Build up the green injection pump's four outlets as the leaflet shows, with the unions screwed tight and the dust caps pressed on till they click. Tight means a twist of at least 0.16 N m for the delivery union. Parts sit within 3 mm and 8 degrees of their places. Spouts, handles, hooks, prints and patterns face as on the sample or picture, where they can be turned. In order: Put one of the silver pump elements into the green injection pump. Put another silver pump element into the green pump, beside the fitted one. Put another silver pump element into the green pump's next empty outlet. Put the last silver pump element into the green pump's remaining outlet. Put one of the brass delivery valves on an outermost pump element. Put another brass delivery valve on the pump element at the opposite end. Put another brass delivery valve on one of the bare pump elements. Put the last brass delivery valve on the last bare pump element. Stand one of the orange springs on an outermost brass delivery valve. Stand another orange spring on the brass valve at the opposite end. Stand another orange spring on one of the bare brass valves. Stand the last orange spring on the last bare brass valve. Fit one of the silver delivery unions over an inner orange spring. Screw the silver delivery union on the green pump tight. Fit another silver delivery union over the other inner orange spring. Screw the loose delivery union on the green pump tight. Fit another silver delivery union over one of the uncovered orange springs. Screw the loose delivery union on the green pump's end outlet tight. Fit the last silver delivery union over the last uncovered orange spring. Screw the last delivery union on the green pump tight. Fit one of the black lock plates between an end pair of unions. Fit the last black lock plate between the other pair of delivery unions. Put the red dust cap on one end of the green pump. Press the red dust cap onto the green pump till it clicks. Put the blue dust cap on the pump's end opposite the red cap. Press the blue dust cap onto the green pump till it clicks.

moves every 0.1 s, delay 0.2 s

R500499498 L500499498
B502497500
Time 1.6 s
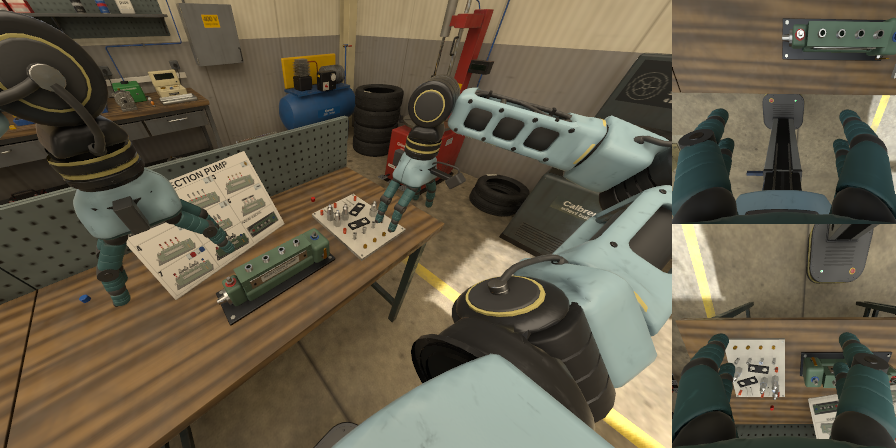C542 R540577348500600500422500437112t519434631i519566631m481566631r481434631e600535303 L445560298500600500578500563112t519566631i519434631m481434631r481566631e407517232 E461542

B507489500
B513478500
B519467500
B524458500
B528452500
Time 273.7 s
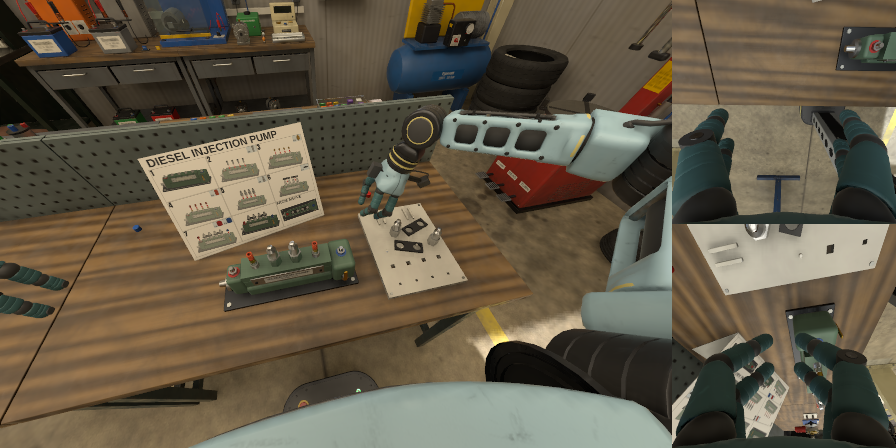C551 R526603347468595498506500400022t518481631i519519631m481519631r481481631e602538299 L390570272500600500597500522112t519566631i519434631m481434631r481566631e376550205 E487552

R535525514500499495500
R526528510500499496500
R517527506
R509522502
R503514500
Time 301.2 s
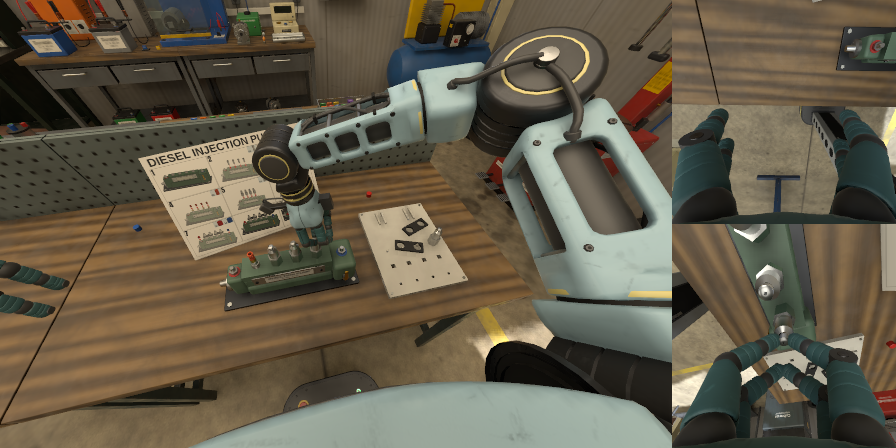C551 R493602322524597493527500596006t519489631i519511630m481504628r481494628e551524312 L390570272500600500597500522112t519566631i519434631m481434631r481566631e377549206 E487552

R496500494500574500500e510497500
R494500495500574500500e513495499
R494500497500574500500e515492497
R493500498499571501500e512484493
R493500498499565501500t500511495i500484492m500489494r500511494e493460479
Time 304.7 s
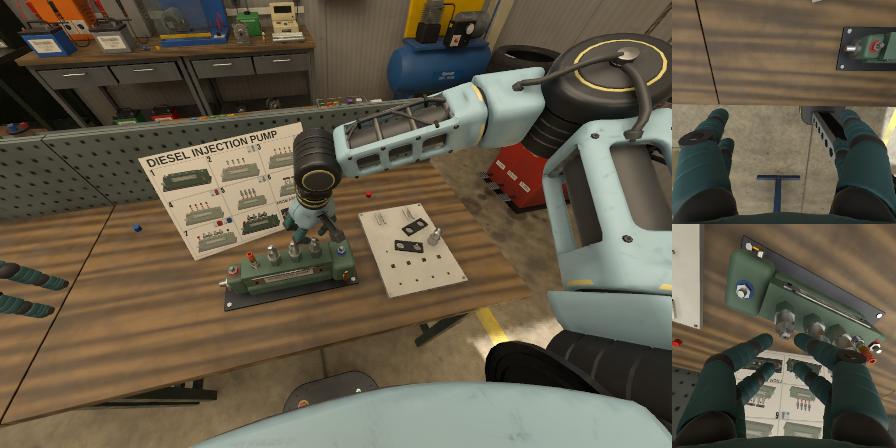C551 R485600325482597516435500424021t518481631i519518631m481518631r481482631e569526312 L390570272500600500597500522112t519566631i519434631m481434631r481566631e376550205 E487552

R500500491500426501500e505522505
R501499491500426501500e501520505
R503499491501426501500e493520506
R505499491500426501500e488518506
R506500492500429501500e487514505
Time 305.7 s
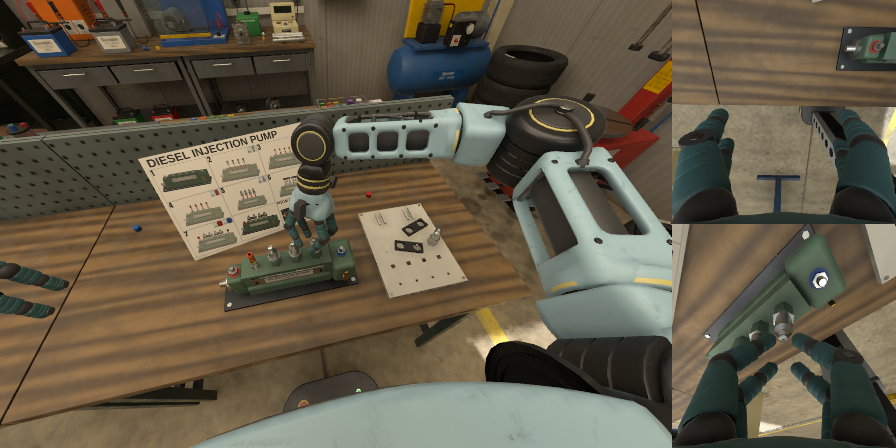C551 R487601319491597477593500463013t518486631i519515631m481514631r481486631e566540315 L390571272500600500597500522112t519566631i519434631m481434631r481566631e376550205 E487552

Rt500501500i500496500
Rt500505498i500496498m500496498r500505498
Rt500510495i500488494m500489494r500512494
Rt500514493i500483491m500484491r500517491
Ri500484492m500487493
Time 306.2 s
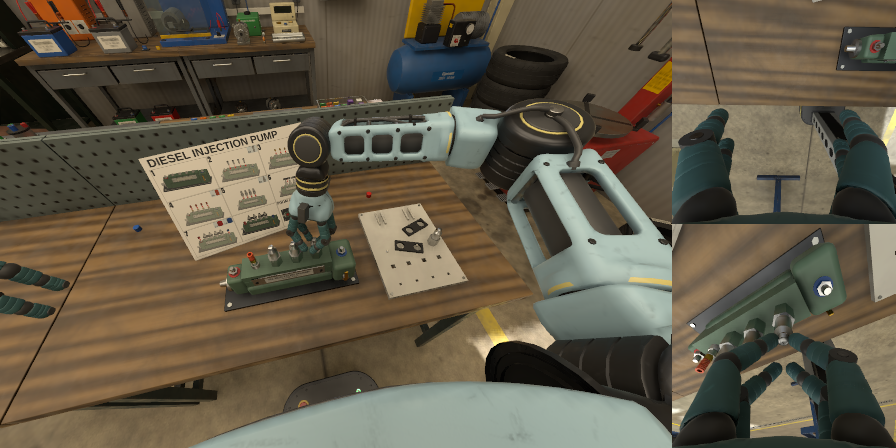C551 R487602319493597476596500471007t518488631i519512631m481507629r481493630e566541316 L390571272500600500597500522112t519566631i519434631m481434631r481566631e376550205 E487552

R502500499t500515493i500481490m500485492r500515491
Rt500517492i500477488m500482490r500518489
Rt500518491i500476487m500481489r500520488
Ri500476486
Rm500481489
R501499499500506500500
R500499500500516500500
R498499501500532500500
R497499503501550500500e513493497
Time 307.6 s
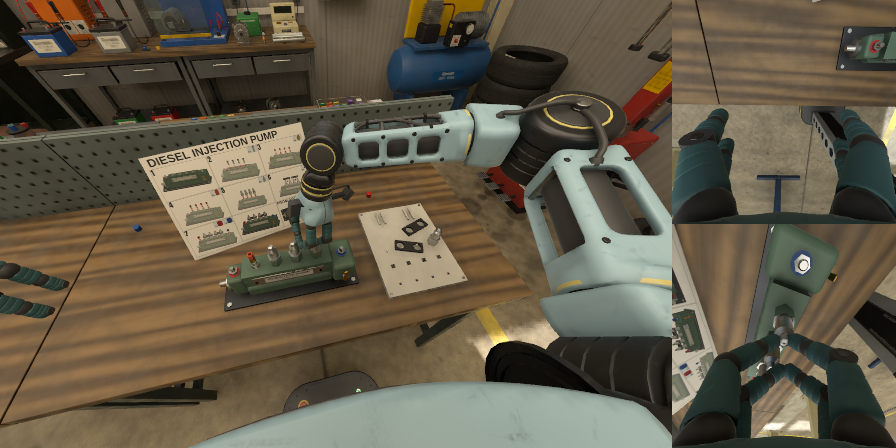C551 R485603321478597491536500407005t518490630i519511630m481506628r481495628e572536314 L390570272500600500597500522112t519566631i519434631m481434631r481566631e376550205 E487552

R503499508500574501500e493480496
R505500508500574500500i500474486m500480488r500520488e487478496
R506500507500575500500e482480497
R508500506500575500500e478481497
R509500505500575500500
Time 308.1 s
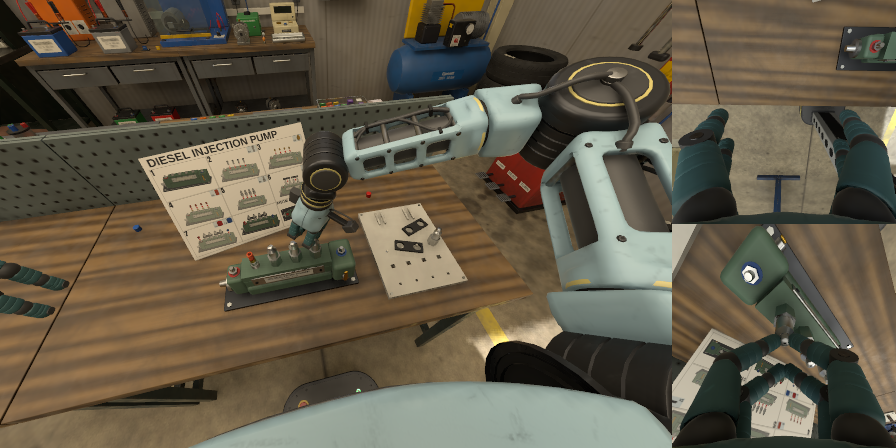C551 R485602326481597515436500423005t518490630i519511630m481506628r481495628e569528312 L390570272500600500597500522112t519566631i519434631m481434631r481566631e376550206 E487552

R510499503501574500500
R510499501501574500500e473491498
R511499499501574500500e473492498
R510500497501574500500e474494498
R510500496501574500500e476497498
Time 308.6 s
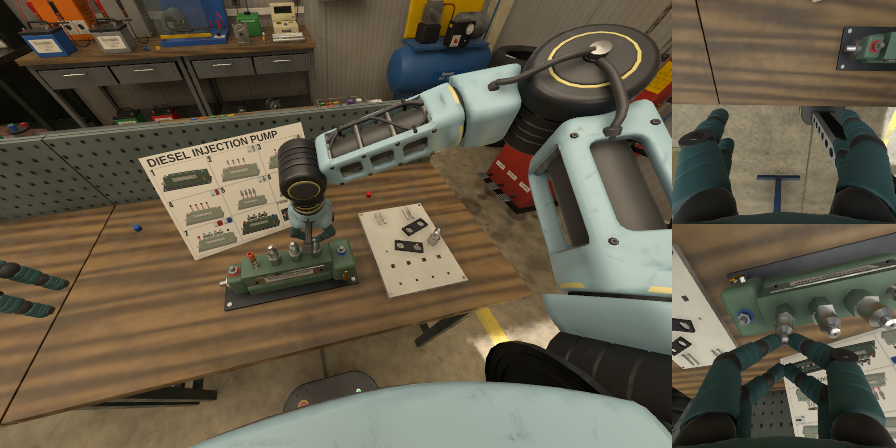C551 R489603327505597524402500518005t518490630i519511630m481506628r481495628e559523312 L390570272500600500597500522112t519566631i519434631m481434631r481566631e376549206 E487552

R509500494500574500500e480501499
R507500493500575500500e483501499
R506500492500575500500e487503500
R504500491500574500500e491502500
R502500491500574500500e495502500
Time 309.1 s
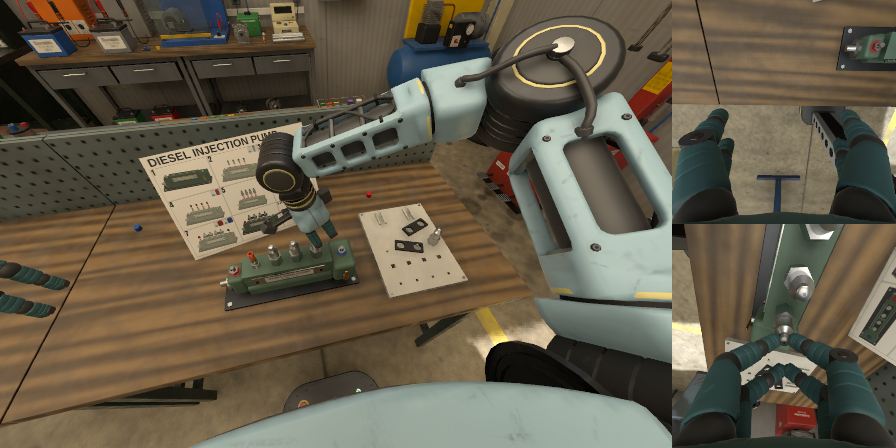C551 R493603324523597508468500595005t518490630i519511630m481506628r481495628e551522311 L390571272500600500597500522112t519566631i519434631m481434631r481566631e376549206 E487552

R500500491500574500500e499501500
R498499492500575500500e503500500
R497499493500575500500e507498500
R496499494500575500500e510495499
R494500495500574500500e513493498
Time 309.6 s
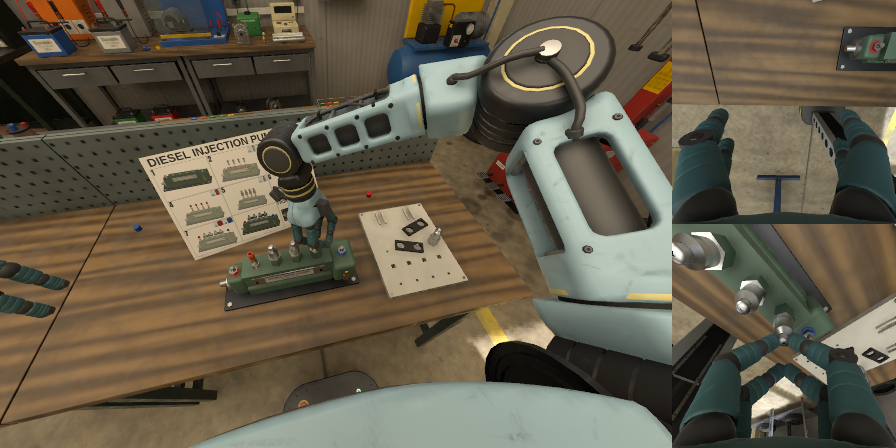C551 R492603320519597484567499574005t518489630i519511630m481506628r481495628e551522311 L390570272500600500597500522112t519566631i519434631m481434631r481566631e376549206 E487552

R494500497500574501500e515491497
R494499498499567501500t500509496i500487494m500489495r500511495e513488495
R495499499499555501500t501500500i500499500m500501500r500499500e502478489
R497499500499539501500t500498500i500502500m500502500r500498500e492474485
Rt500497500i500504500m500504500r500496500
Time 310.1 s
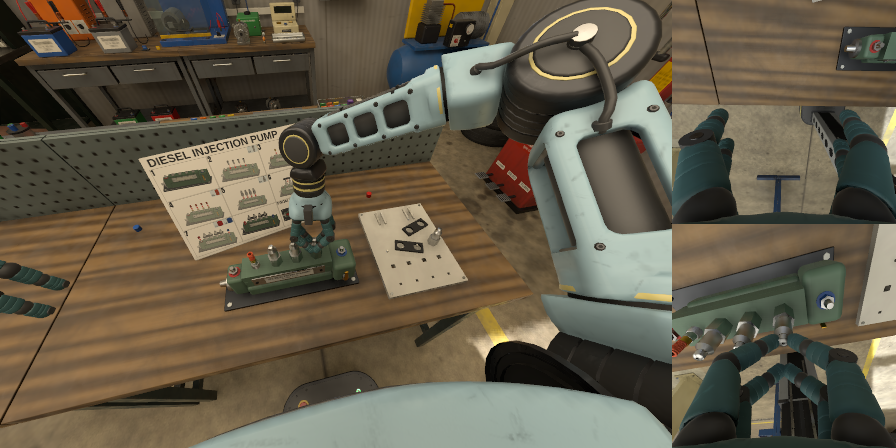C551 R488603319497597476599500485007t518488631i519511630m481506629r481494629e556517309 L390570272500600500597500522112t519566631i519434631m481434631r481566631e376550205 E487552

R501499499500501500500t500500499i500501500m500501500r500499500
R503499498500478500500t500498500i500503500m500502500r500498500e499510506
R506500499500459500500t500489500i500512500m500514501r500485501
R508500500499447500500t500488501m500516502r500484502
R509500501499441500500i500510501m500514502r500485502
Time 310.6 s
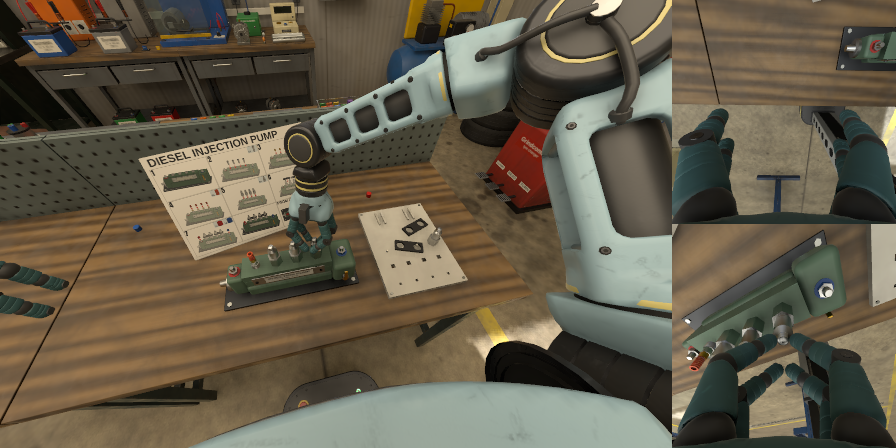C551 R488603319498597475599499489017t518483631i519516631m481511629r481489629e554515308 L390570272500600500597500522112t519566631i519434631m481434631r481566631e376550206 E487552

R508499501499439500500t501496500m500508501e493522510
R507499502499438500500e491519508
R507499504499438499500e490514505
R507500505499438499500i500501500e488506501
R505500506499438498500r500499500
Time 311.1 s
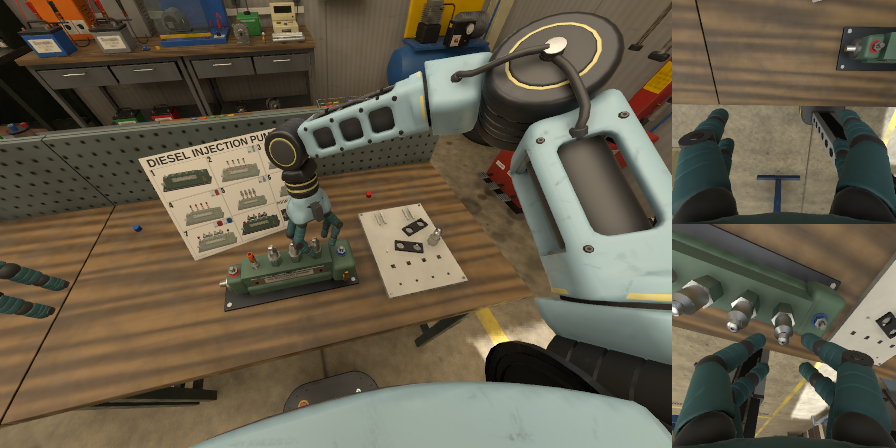C551 R491603320518596481573500569036t519474631i519526631m481525631r481475631e551522311 L390571272500600500597500522112t519566631i519434631m481434631r481566631e376550205 E487552

R504500506499438498500
R502499506499439498500
R501501505500445499500e497498499
R501504504500456499500
R501510502500471499500
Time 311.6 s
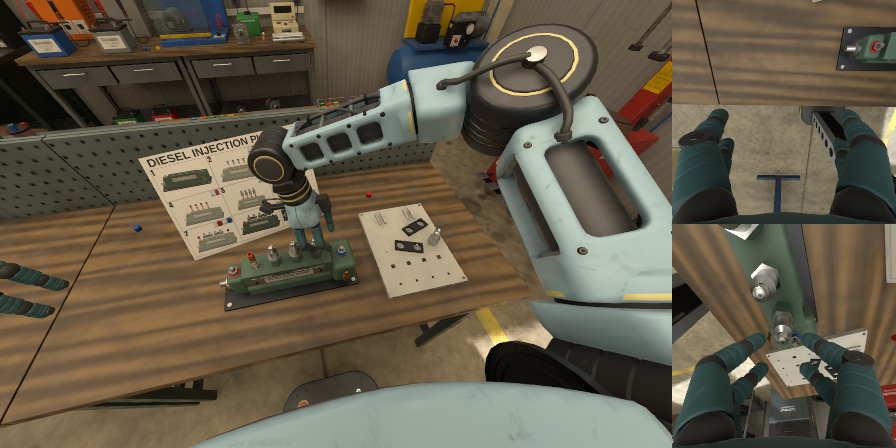C551 R493603323529596502494500600037t519473631i519526631m481526631r481474631e548523311 L390570272500600500597500522112t519566631i519434631m481434631r481566631e376550205 E487552

R501518501
R501523500500494500500
R501522500
R502517499t500505500i500494500m500496501r500505500
R502510499
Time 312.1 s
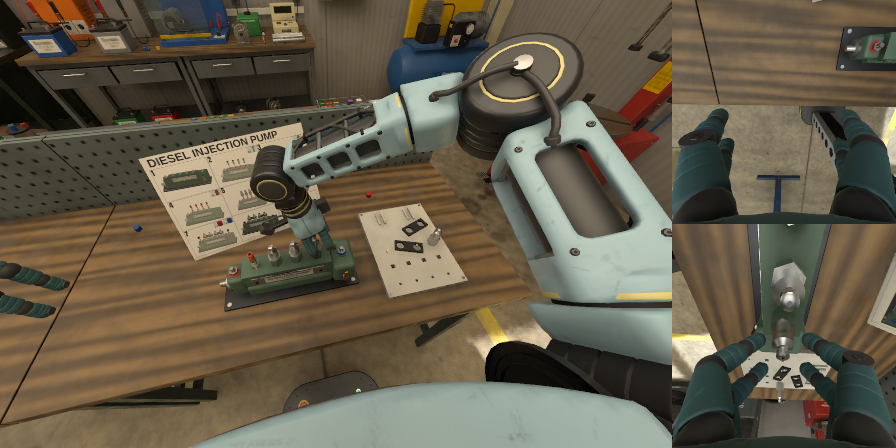C551 R492610324528595509468500595037t519473631i519526631m481526631r481474631e547526312 L390571272500600500597500522112t519566631i519434631m481434631r481566631e376550205 E487552

Rt500505500i500494500m500496500r500505500
Rt500505500i500494500m500494500r500505500
Rt500505500i500494500m500494500r500505500
Rt499500500i500499500r500505500
Rt500499500m500495500r500505500
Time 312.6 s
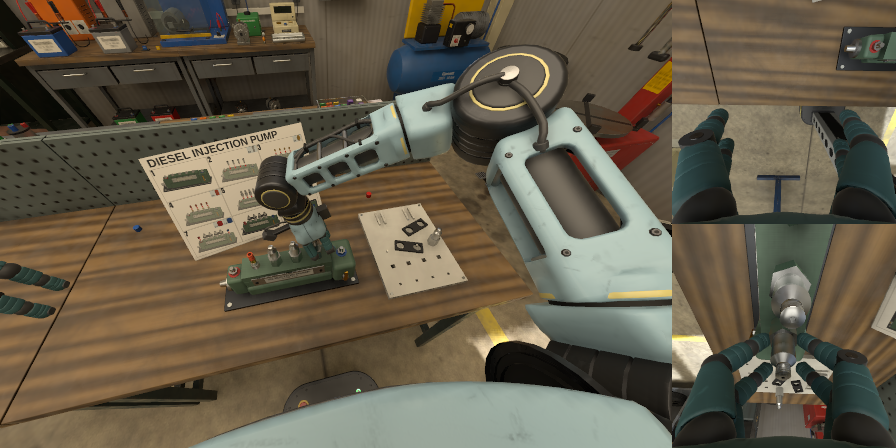C551 R492612324528596509468500595024t519480631i519520632m481519631r481481631e546527312 L390571272500600500597500522112t519566631i519434631m481434631r481566631e376550205 E487552

Rm500494500r500505500
Rm500494500r500505500
Rm500494500r500505500
Rm500494500r500505500
Rm500494500r500505500
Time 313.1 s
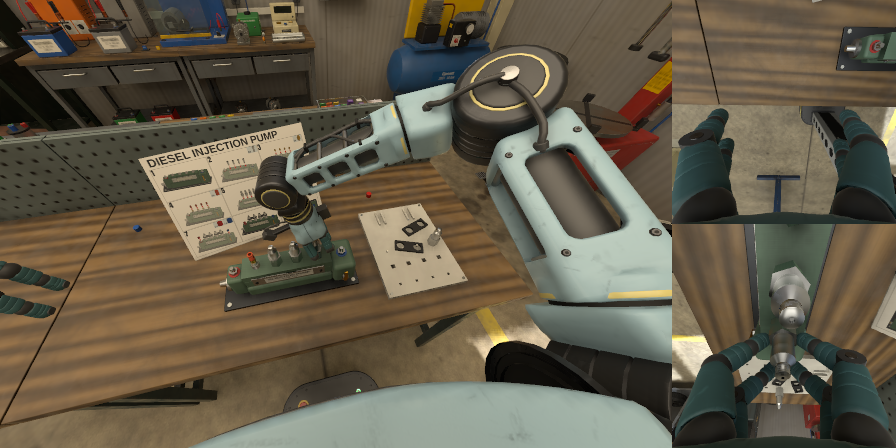C551 R492612324528596509469500595026t519478631i519520632m481511631r481488631e546527312 L390571272500600500597500522112t519566631i519434631m481434631r481566631e376550205 E487552

Rm500494500r500505500
Rr500505500
Rt500506498i500491497m500493496r500507497
Rt500515494i500477490m500480488r500519489
Rt500523490i500466482m500470478r500530479
Rt500524489i500464480m500468476r500531477
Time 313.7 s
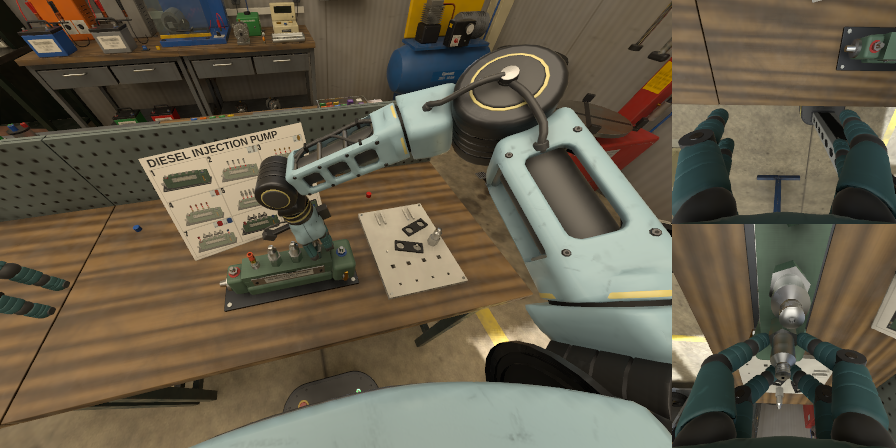C551 R492613324528596509469500595022t519481630i519518631m481505631r481494631e546527312 L390571272500600500597500522112t519566631i519434631m481434631r481566631e376550205 E487552

hold
Rm500469477
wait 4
R501499498500503500500
R501499498500509500500
R501499497500518500500
R501499496500526500500e496501499
R501499495500531500500
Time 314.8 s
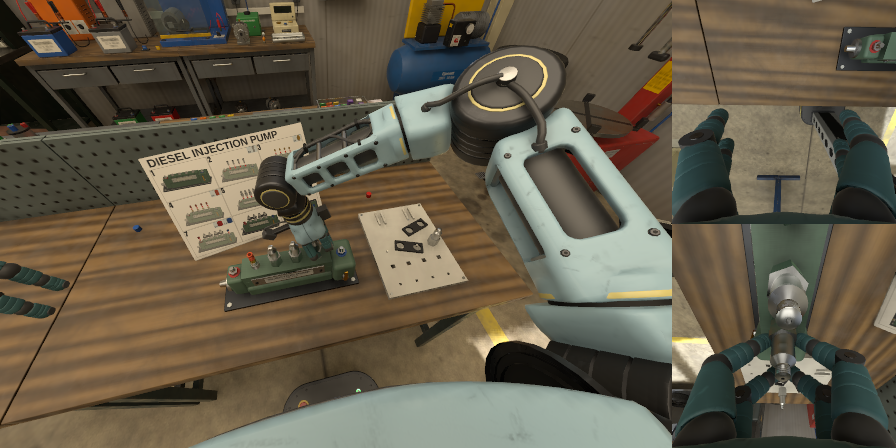C551 R492613324529595507477500597021t519481630i519518631m481504630r481495630e546528312 L390571272500600500597500522112t519566631i519434631m481434631r481566631e376550205 E487552

R501499495500534500500
R501499495500532500500
R501499496500528500500
R500499497500520500500
R501499498500512501500
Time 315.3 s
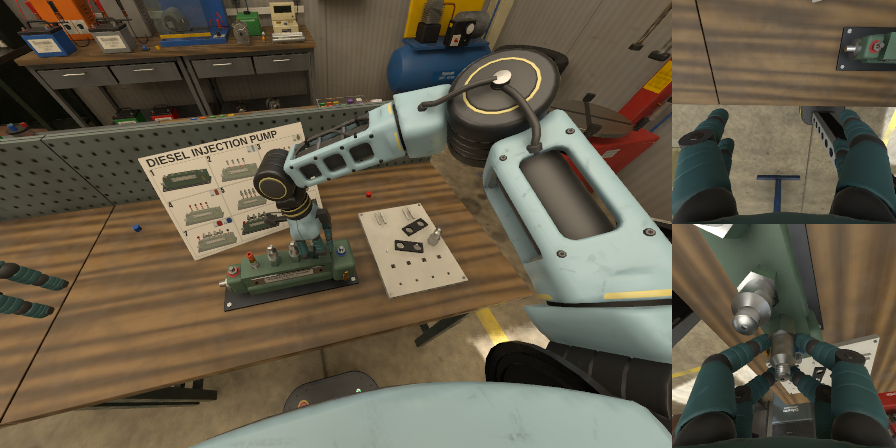C551 R493612322529595494520500598021t518481630i519518631m481504630r481495630e545528312 L390570272500600500597500522112t519566631i519434631m481434631r481566631e376550205 E487552

hold
hold
hold
hold
R501498500500497500500t501512496i500481492m500483490r500517491
R501498500500493500500t500499500i500500499m500499500r500499500
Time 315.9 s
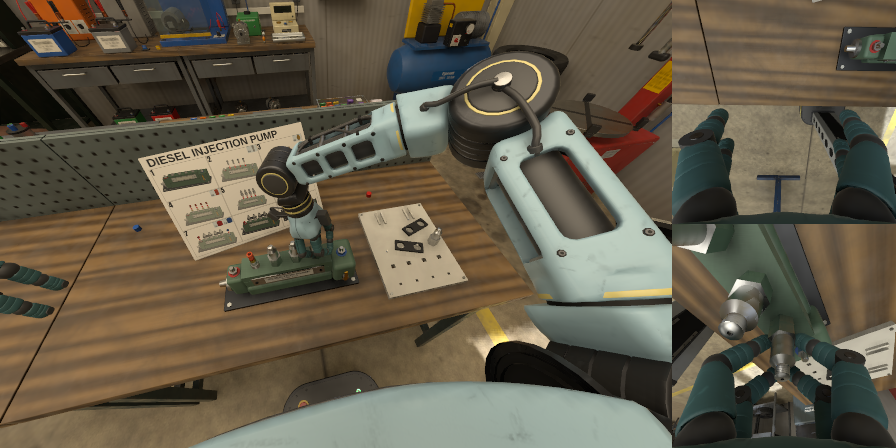C551 R493612322528596492529500596021t517481630i519518631m481504630r481495630e546529312 L390570272500600500597500522112t519566631i519434631m481434631r481566631e376550205 E487552

R501497500500490500500t500498500i500502500m500502500r500498500
R501497500500490500500t500496500i500504500m500504500r500496500
R501498500500492500500t500491500i500509500m500515500r500486500
Rt501490500i500509500m500519500r500483500e497498499
Rt501496500i500504500
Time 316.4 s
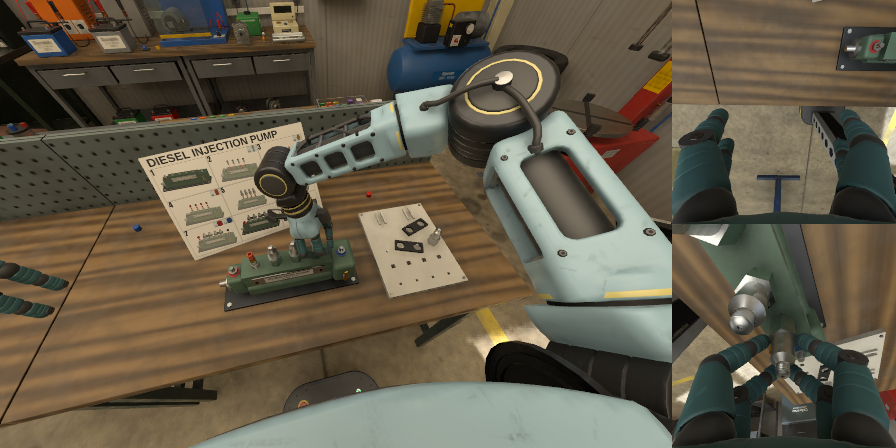C551 R492612322529595495517500599031t517475631i519522631m481510631r481489631e546529312 L390570272500600500597500522112t519566631i519434631m481434631r481566631e376550205 E487552

R502498499t501505500i500498500m500508500r500494500
R502489499r500498500
R502479499i500495500m500498500r500502500
R501469499t500500501i500499500m500499500r500501500
R502465499t500505499i500491498m500490498r500509498
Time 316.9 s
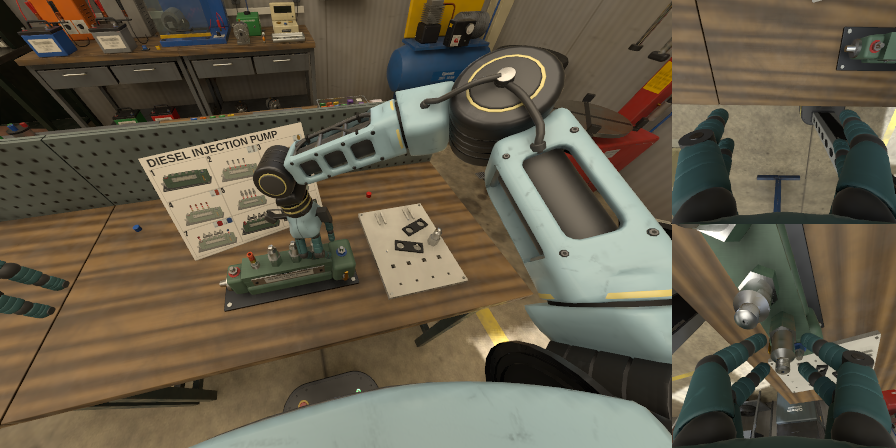C551 R493609322529596495515500599032t519476631i519524631m481524631r481476631e546527312 L390570272500600500597500522112t519566631i519434631m481434631r481566631e376550205 E487552

R503468500500499500500t500504500i500497500m500497500r500503500
R506475501500497500500t500507498i500490498m500491498r500509498e506487495
R515482504500492500500t500502501i500500501m500501501r500499501
R526488507500486500500t500504499i500493498m500493498r500507498
R539493512500478501500t500498501i500502501m500502501r500498501
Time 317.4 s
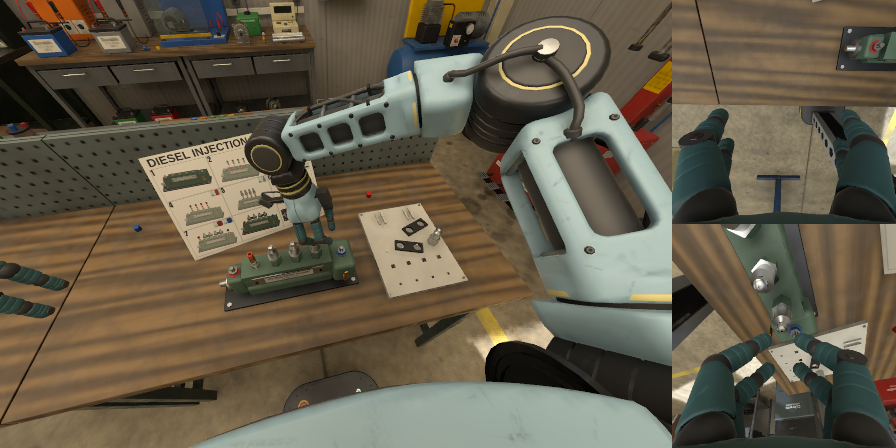C551 R494597323529596497512500599019t519482630i519516630m481516630r481483630e550521310 L390570272500600500597500522112t519566631i519434631m481434631r481566631e376549205 E487552

R550497515500471501500t500499500i500503501m500503501r500498501
R557501518500467501500e554497495
R561504519500464500500e558499491
R562505520500463500500
R562507520499462500500r500499500
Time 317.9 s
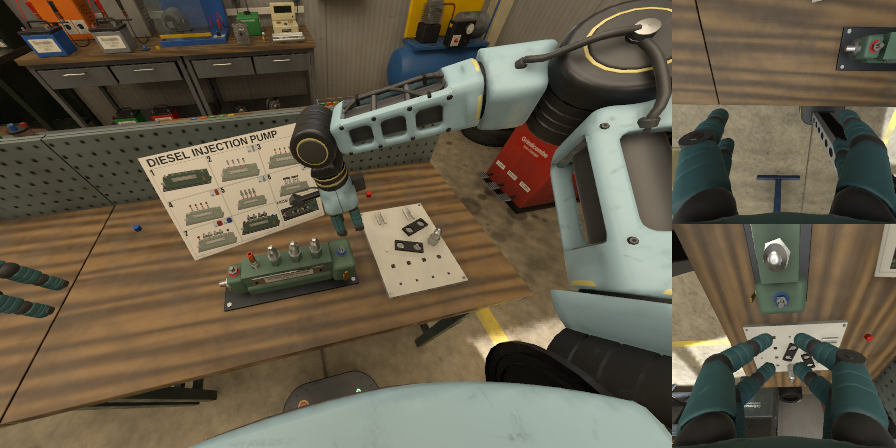C551 R513596330526596508473499596022t519481631i519519631m481519631r481482631e570519308 L390570272500600500597500522112t519566631i519434631m481434631r481566631e376550205 E487552

R562507519499462500500
R562508519499462500500e566525475
R562508519500462500500e564532470
R561509519500462500500e561538465
R560510518500463500500
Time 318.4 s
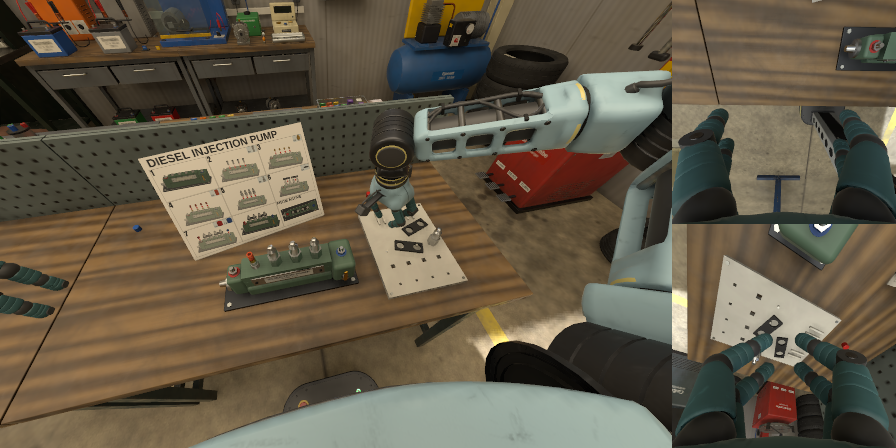C551 R538599339517597519426500568022t519481631i519519631m481519631r481481631e597527300 L390570272500600500597500522112t519566631i519434631m481434631r481566631e376550205 E487552

R558511517500464500500
R555512517500466499500e536533462
R552514515500468499500
R548517514500471499500
R543520512500474499500
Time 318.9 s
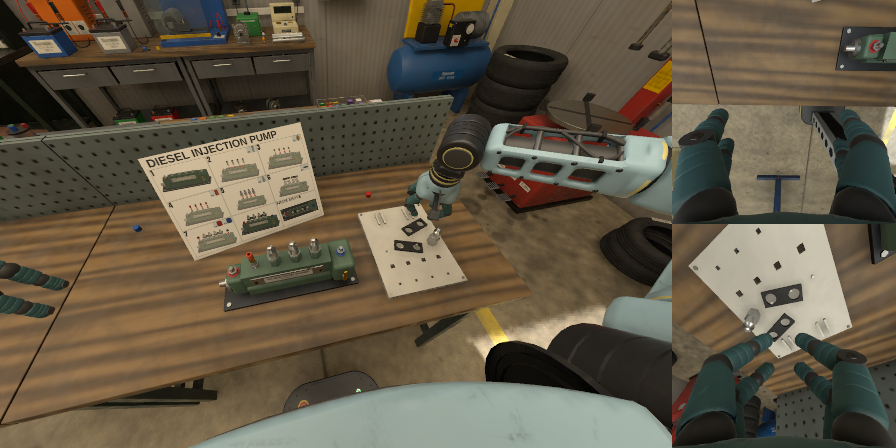C551 R560604347505597525403499523022t519481631i519519631m481519631r481481631e616541284 L390570272500600500597500522112t519566631i519434631m481434631r481566631e376550205 E487552

R535525509500478499500
R527527506500483499500
R517526503
R508522501500495500500
R503514500
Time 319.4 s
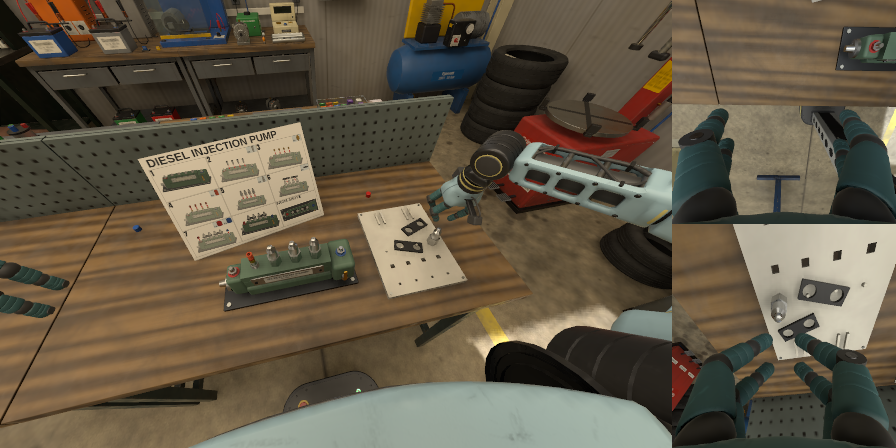C551 R574614351498597524400500493022t519481631i519519631m481519631r481481631e620547277 L390570272500600500597500522112t519566631i519434631m481434631r481566631e376550205 E487552

hold
hold
hold
R500500499
hold
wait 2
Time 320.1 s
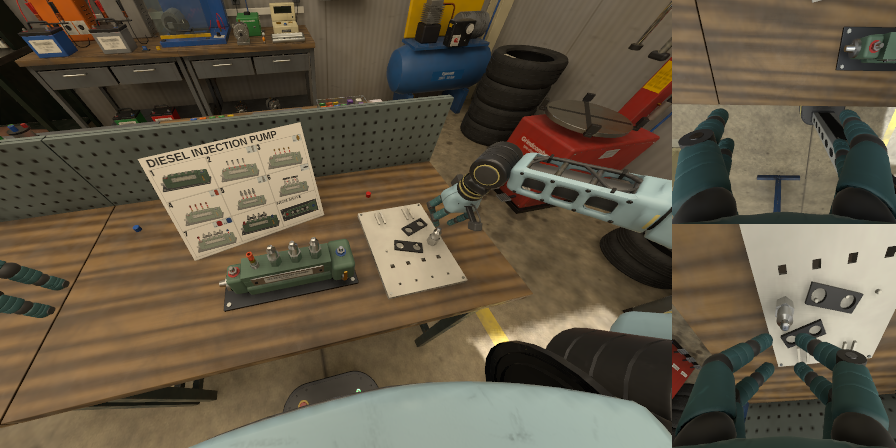C551 R575618351498597524400500491022t519481631i519519631m481519631r481481631e620548277 L390570272500600500597500522112t519566631i519434631m481434631r481566631e376550205 E487552

hold
R499499499
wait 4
R500507498
R499514498
R499517498
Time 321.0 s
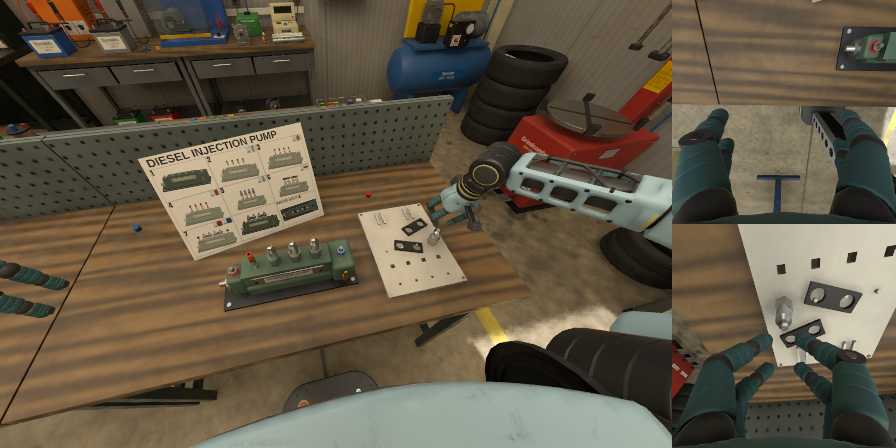C551 R574618351498597524400500491022t519481631i519519631m481519631r481481631e620548277 L390570272500600500597500522112t519566631i519434631m481434631r481566631e376550205 E487552

R500516498t500504500i500495500m500495500r500504500
R500511498
R500507498t500504500i500495500m500495500r500504500
R500503499t500504500i500495500m500495500r500504500
Rt500504500i500495500m500495500r500504500
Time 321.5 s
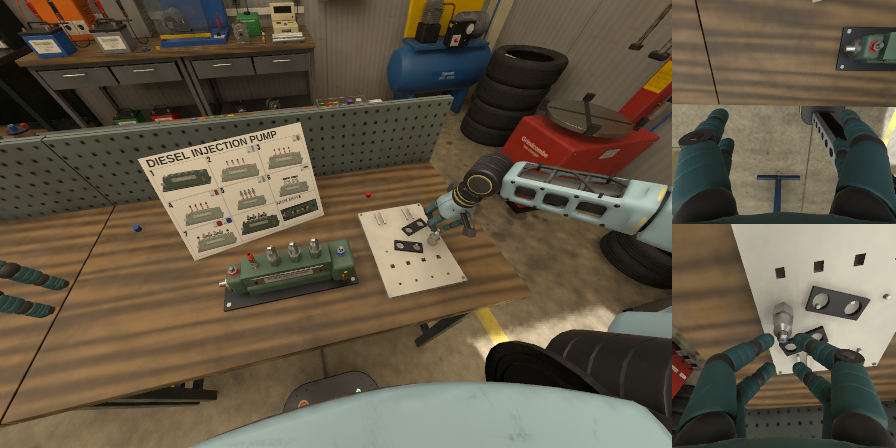C551 R574624351498597524400500491015t519484631i519516631m481516631r481484631e619548278 L390570272500600500597500522112t519566631i519434631m481434631r481566631e376550205 E487552

Rt500504500r500504500
Rt500501500i500498500m500499500r500501500
Rt500503499i500493497m500494498r500505498
Rt500507497i500488494m500490495r500510495
Rt500509496i500485493m500487494r500512494
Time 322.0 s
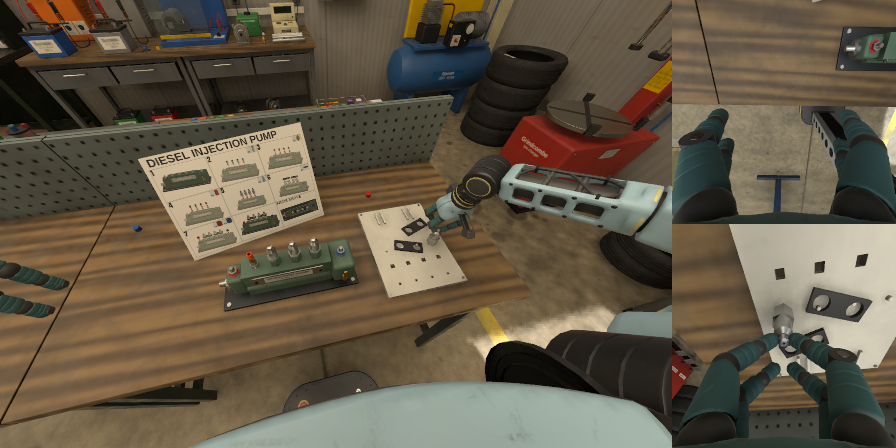C551 R574624351498597524400500491009t519487631i519512631m481510631r481489631e619548279 L390570272500600500597500522112t519566631i519434631m481434631r481566631e376550205 E487552

R500498499i500487494m500491495r500509496
R500489499t500510496i500486494m500491496r500509496
R500478499
R498464498500499500500
R496453497500498500500
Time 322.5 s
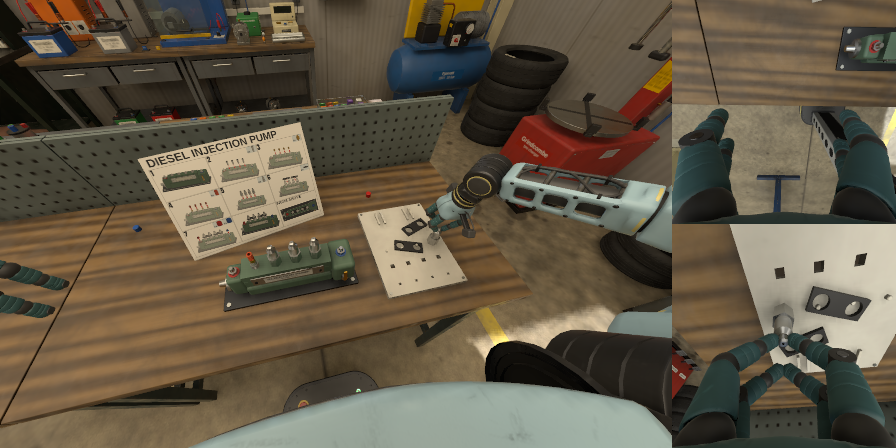C551 R574622351498597525400500491007t519488630i519511631m481505629r481493628e620548277 L390570272500600500597500522112t519566631i519434631m481434631r481566631e376550205 E487552

R493445497500495500500
R489442496500493500500
R482441495500489500500
R476443493500486500500
R467447491500480500500
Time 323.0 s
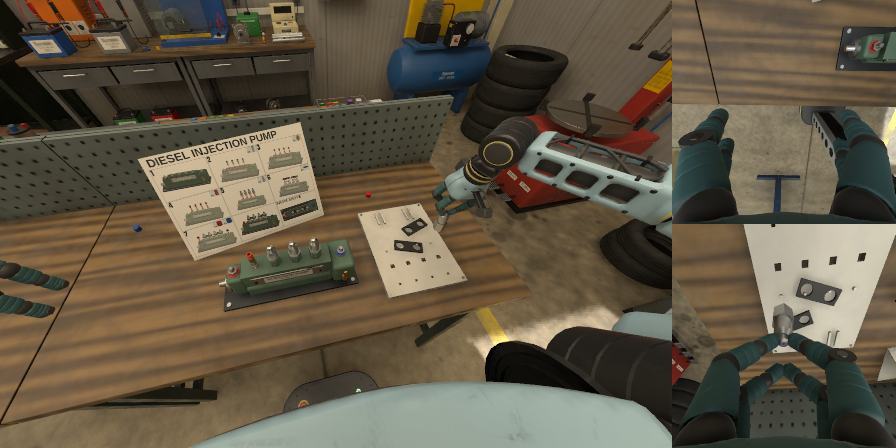C551 R571600350496597525401500484007t519488630i519511631m481505629r481493628e620546276 L390570272500600500597500522112t519566631i519434631m481434631r481566631e376550205 E487552

R459452488500476500500
R451461486500471500500
R445470484500467500500e484477522
R440480482499463500500e481478525
R436487480500461500500e477478527
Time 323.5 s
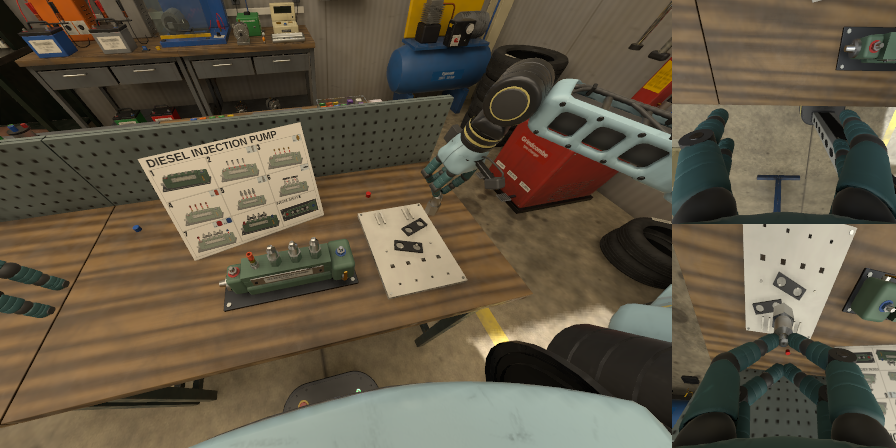C551 R553582345488597522413500451007t519488630i519511631m481505629r481493628e616540282 L390570272500600500597500522112t519566631i519434631m481434631r481566631e376550205 E487552

R434493479500460500500
R434497479500459501500
R434499478499459501500
R434500478499459501500
R434500478500459501500e457488532
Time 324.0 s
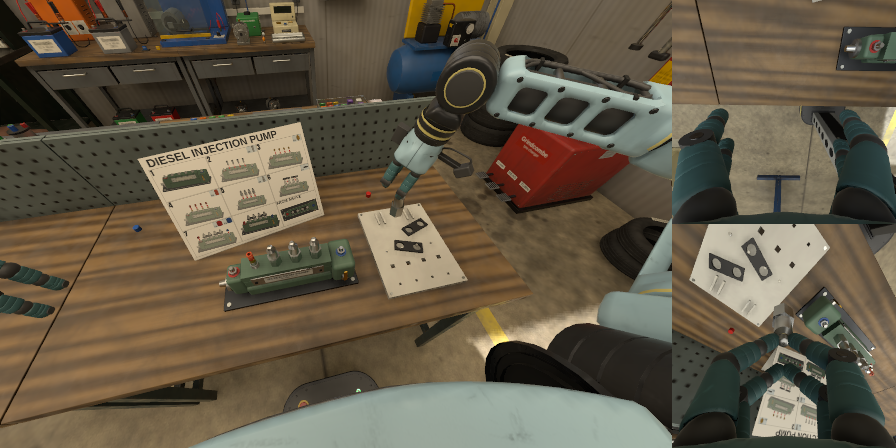C551 R527579337479597512453500412007t519488630i519511631m481505629r481493628e605532294 L390570272500600500597500522112t519566631i519434631m481434631r481566631e376550205 E487552

R435500478500459501500e454489530
R436500477500459501500e451491528
R437500477500458501500e447496527
R438500477500458501500e444498524
R438500477500459501500e440502521
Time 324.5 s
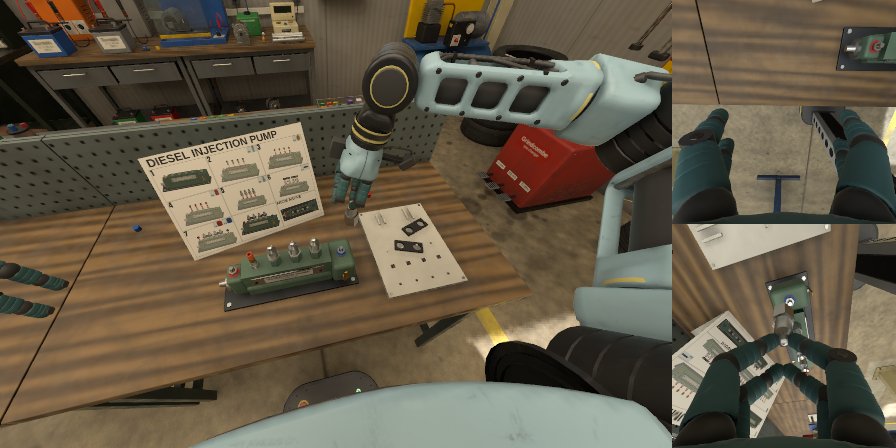C551 R500579328476597498510500400007t519488630i519511631m481505629r481493628e586527307 L390570272500600500597500522112t519566631i519434631m481434631r481566631e376550205 E487552

R439500478500459501500e437504517
R440500478499460502500e435506513
R442501479500461501500e434507508
R444502480500462501500e435508502
R448503481500464501500e436510497
